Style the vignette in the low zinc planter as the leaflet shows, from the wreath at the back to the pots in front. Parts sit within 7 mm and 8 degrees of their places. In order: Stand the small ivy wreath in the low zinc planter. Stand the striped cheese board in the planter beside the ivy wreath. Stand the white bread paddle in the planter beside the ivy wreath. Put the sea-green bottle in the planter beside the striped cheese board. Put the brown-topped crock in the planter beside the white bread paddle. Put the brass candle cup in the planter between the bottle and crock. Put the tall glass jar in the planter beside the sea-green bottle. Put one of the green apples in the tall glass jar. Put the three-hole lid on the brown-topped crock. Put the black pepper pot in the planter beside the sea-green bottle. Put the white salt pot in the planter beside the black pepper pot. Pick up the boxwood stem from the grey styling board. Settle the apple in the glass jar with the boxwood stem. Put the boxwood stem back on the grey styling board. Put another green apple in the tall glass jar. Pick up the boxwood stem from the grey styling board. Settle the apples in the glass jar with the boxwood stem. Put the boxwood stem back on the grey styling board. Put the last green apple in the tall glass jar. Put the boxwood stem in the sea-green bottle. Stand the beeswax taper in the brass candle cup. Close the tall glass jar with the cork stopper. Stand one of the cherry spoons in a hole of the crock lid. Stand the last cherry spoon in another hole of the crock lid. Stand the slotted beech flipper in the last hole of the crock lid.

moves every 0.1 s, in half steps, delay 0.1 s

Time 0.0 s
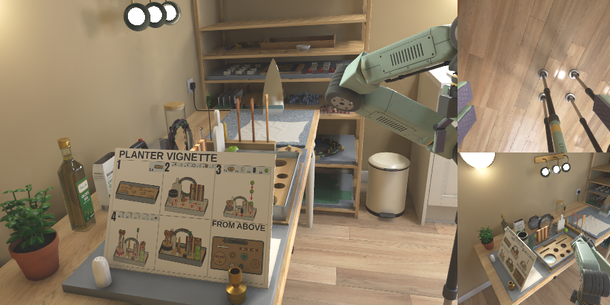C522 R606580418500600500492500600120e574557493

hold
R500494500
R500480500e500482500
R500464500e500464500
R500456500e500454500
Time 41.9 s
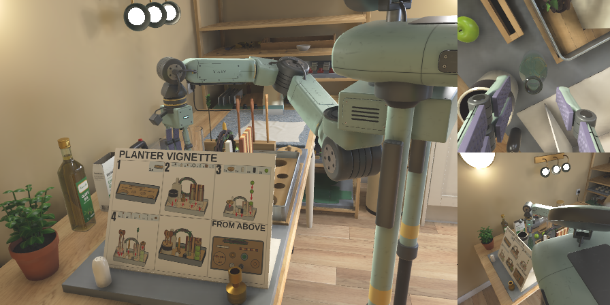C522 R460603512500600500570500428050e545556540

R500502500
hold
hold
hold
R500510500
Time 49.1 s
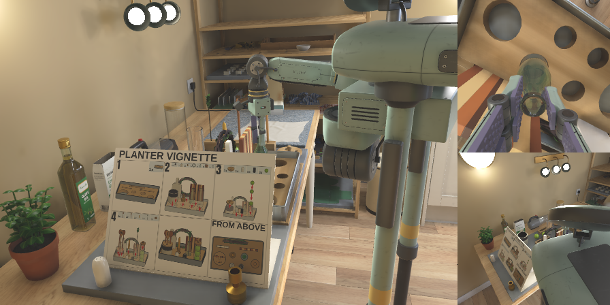C522 R521612557500600500524500403024e608567538

R500506500
hold
hold
R500502500500500500515
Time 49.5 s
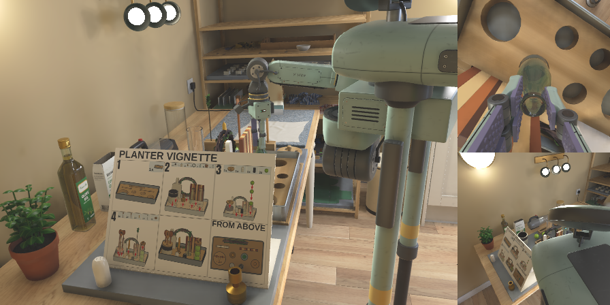C522 R521614557500600500524500403024e608568538

hold
hold
hold
hold
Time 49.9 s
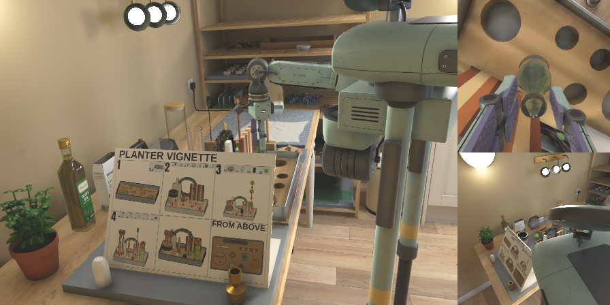C522 R521614557500600500524500403039e608568538

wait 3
R500490500
R500476500
R500454500
R498436499500500500540
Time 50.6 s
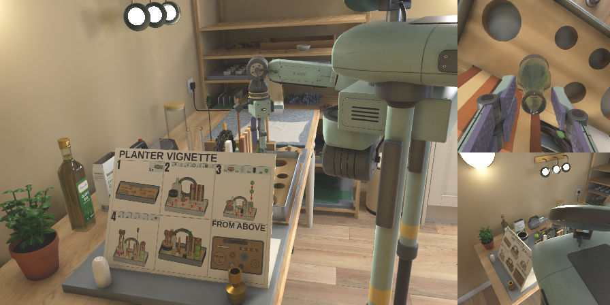C522 R521611557499600500524500403039e608567537

R491420496501504498540
R482414491499508497540
R466426482499512497540
R452444478499516497540
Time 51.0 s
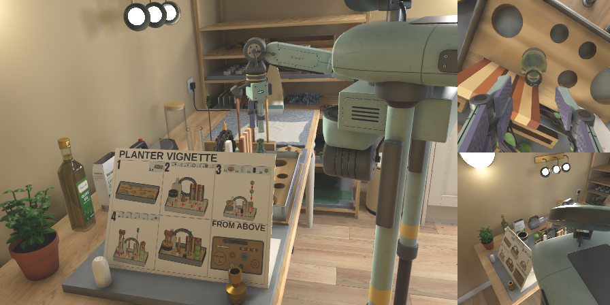C522 R519596556500600501522500402052e604558536

R433464470501518496540
R421482464501520496540
R411500458502522497540
R409512457501522498533
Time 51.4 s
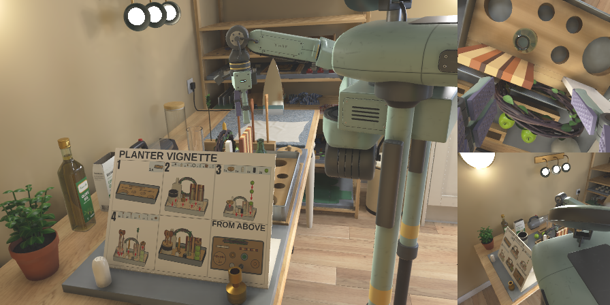C522 R506587550503600500509500400087e591549537

R406518457499522497500e409498514
R406520457499522497500e401516519
R409524459499522497500e406514512
R416522461499520497500
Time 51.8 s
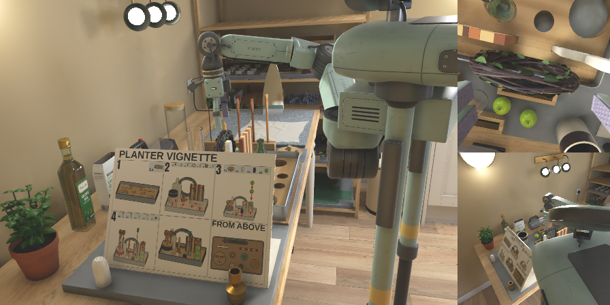C522 R487590541506600500492500400120e571548540

R422522463501518498500
R425524465501518498500
R421524464499520497500
R412526459498522499500
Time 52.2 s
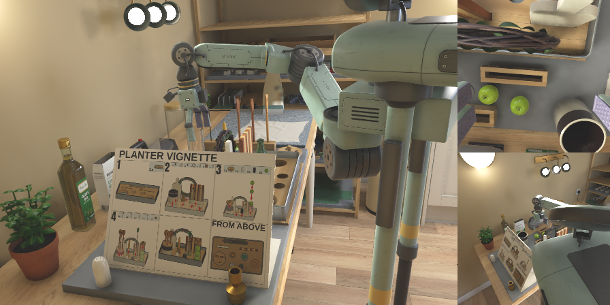C522 R470595533509600499478501402120e554548539

R407526455498522499500
R406526457499522497500
R408532458499522497500
R414540460498522499500
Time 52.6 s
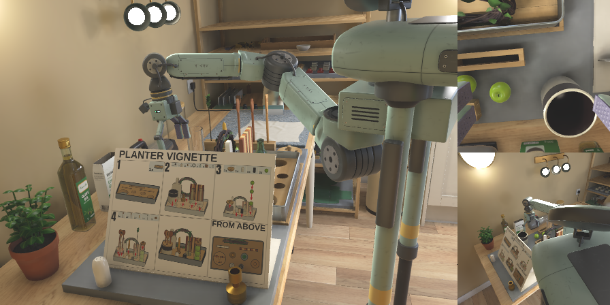C522 R451600524511599496462500407120e533551534

R425546465500518500500
R439552472500514500500
R461552484
R478546493
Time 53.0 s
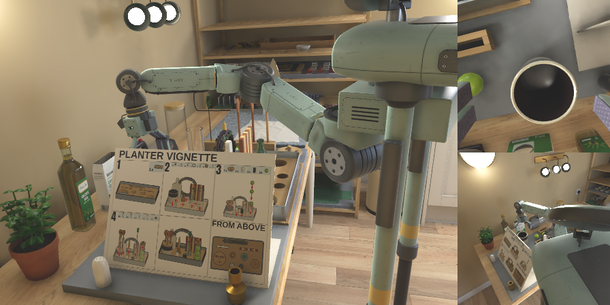C522 R435610516513599494450501413120e517557527

R491534499502502501500
R497520498
R498510499499500502500
hold
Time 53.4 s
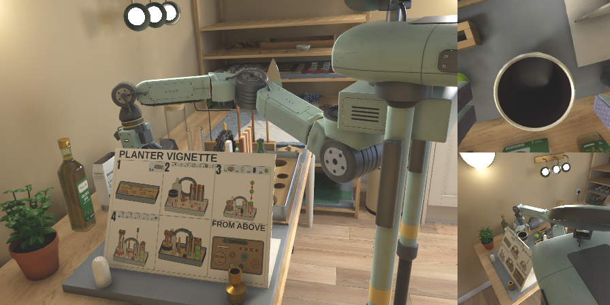C522 R432617515513599494449501414120e514561526

hold
hold
hold
R501508498
R501520498
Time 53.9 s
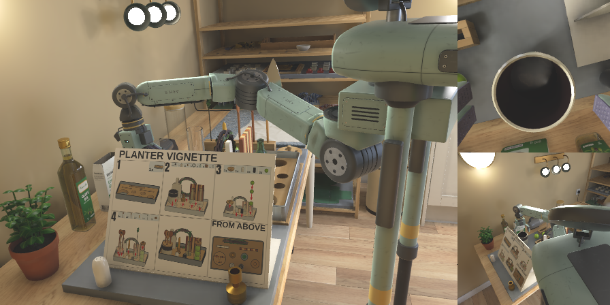C522 R432618515512599493449500414120e514561527

R500536500
R500548500
R500550500
R500544500
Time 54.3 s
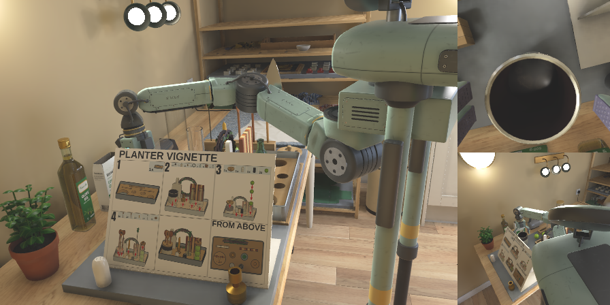C522 R432624514512599493449500414120e514564528

R500530500
R502520501
hold
R499502502
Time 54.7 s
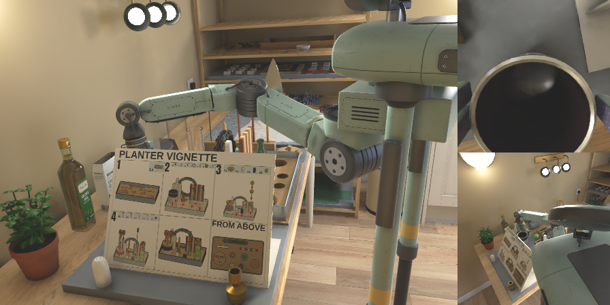C522 R432632514512599493449500414120e514568529

R500500500500500500466
hold
R500500500
hold
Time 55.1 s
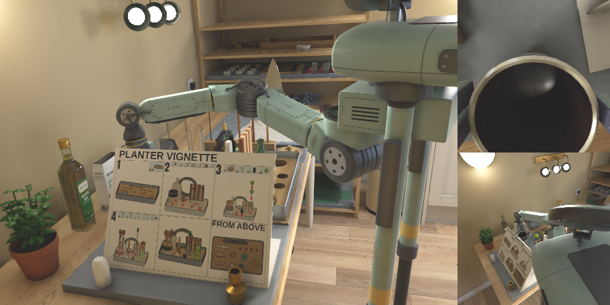C522 R432632514512599493449500414113e514568529

hold
hold
hold
hold
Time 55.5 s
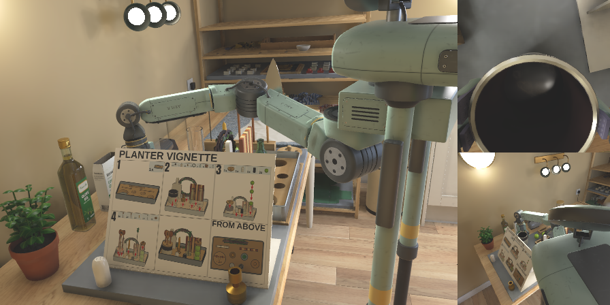C522 R432632514512599493449500414098e514568529

hold
hold
R500490500
R500474500
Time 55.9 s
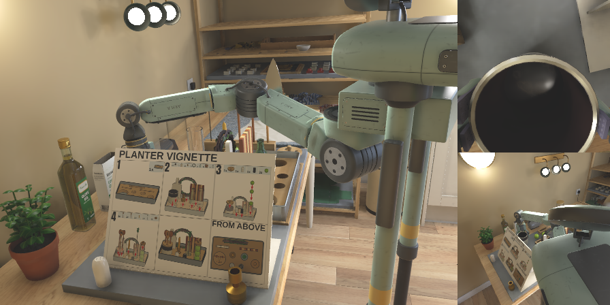C522 R432632514512599493449500414098e514568529

R501444498502502501500
R504420498502504501500
R511400495500510500500
R517388492500514500500
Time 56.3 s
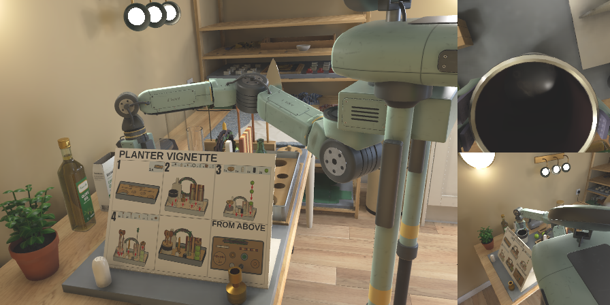C522 R432622514512599493448500415098e515563528

R532390485500518500500
R546400478500520500500
R560418470498518499500e552462513
R574436465498518499500e561478524
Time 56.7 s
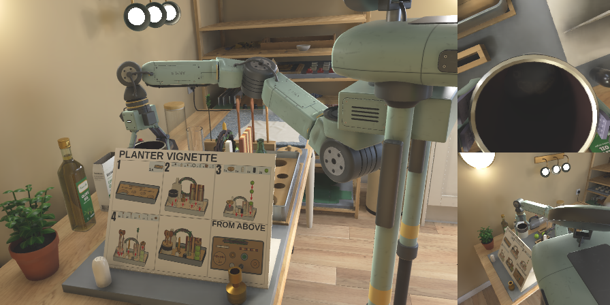C522 R439600511510599492437500422098e521551527

R590458461499520497500e571494535
R597476459499520497500e576502538
R604486456498520499500e586496533
R606490455498520499500e583504531
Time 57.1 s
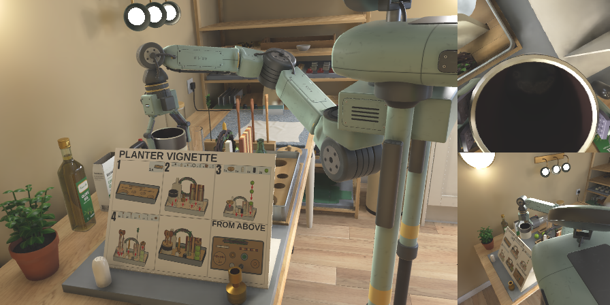C522 R456591504509599491427500432098e536549533

R607492458498520499500e578514530
R606492462498520499500e581508522
R610492472498520499500
R606490484499518497500
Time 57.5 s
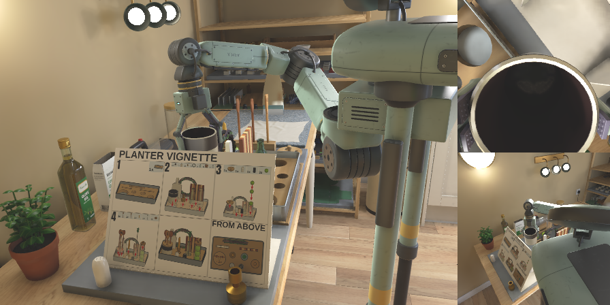C522 R479589495507599490417500444098e554549539

R603488503498518496500
R596488522497518498500
R582490535498518499500
R567496540500514500500
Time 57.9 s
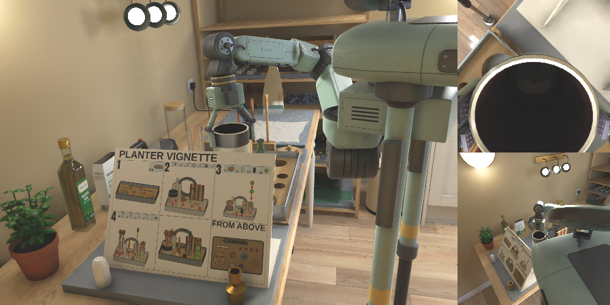C522 R500587495506599488411500455098e575549540

R552514537498512499500
R543536533498512499500e563520491
R533564529501516498500e559526494
R524582521501516498500e546534499
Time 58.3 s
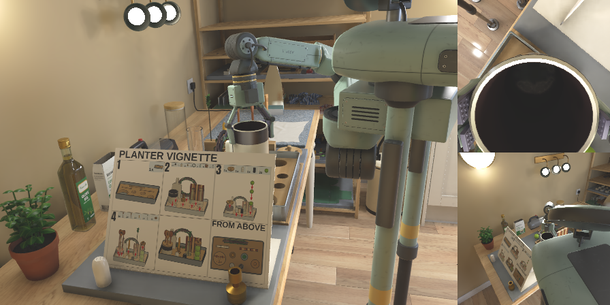C522 R512591503505599487406500465098e592554540

R516586513500514500500e533540505
R509580508500510500500e523536505
R505564503
R502550501500502500500
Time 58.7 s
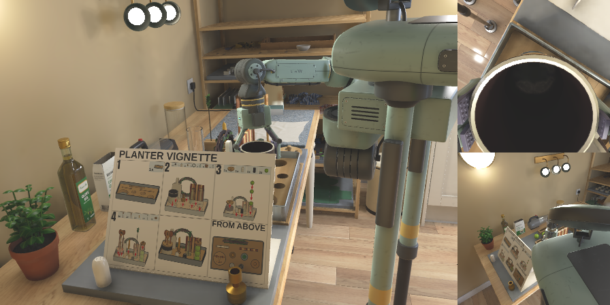C522 R516609507504599487403500474098e599562540

R502532501
R502518501
hold
hold
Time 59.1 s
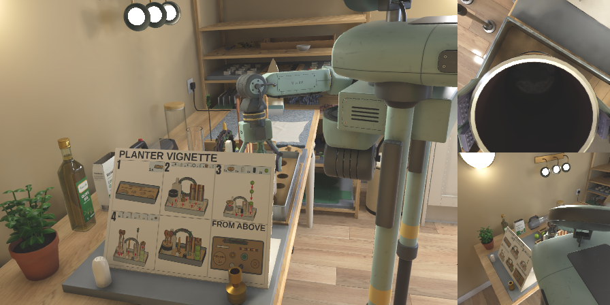C522 R516617507504599487403500475098e600566541

hold
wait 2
R498506499
R498514499
R498524499
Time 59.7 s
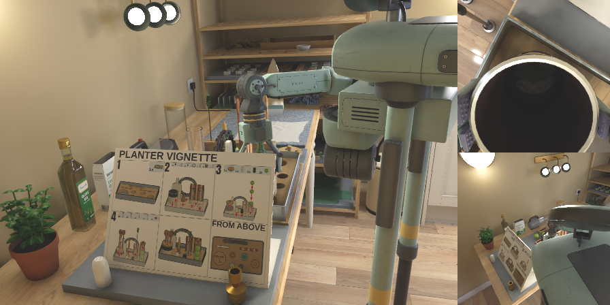C522 R516618507504599487403500475098e600566541

R498530499
R500530500
R500528500
R500528500
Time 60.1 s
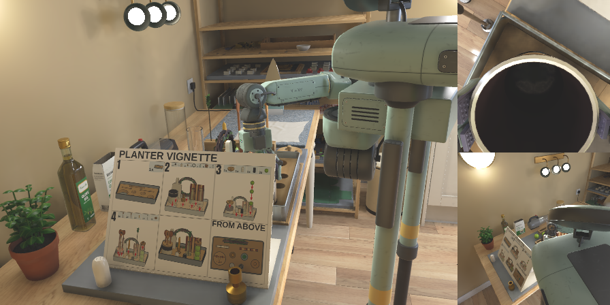C522 R516624507504599487403500475098e600568542

R500528500
R500520500
R500512500
hold
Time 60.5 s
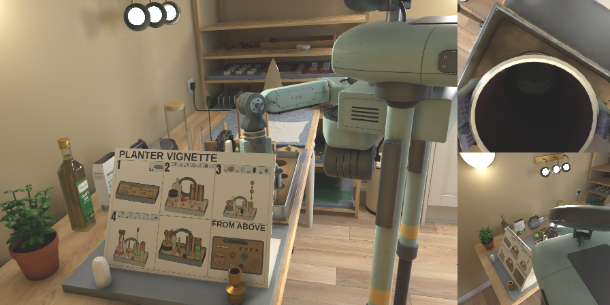C522 R516630507504599487403500475098e600571542

hold
R501504498500500500522
hold
hold
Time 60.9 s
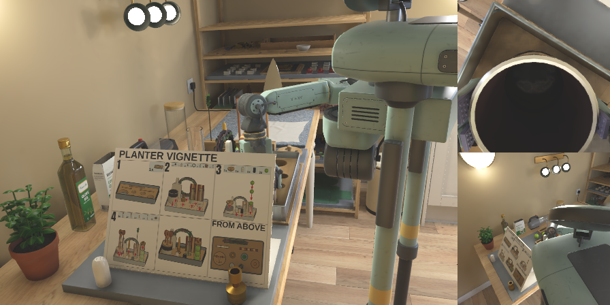C522 R516631507503599487403500475099e600571542

hold
hold
hold
hold
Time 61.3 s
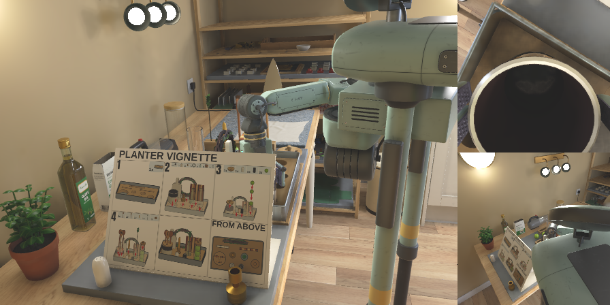C522 R516631506504599487403500475120e600571542

hold
R500488500
R500472500
R500450500
R500428500500500500460
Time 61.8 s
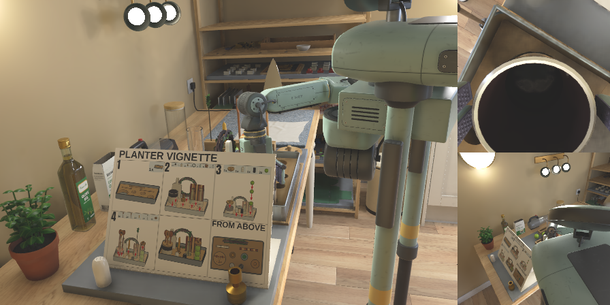C522 R516629506504599487403500475120e600570542

R500406500500500500460e497464491
R498394496500498500460e492458490
R494388494503498499460e483450489
R492390487504496501460
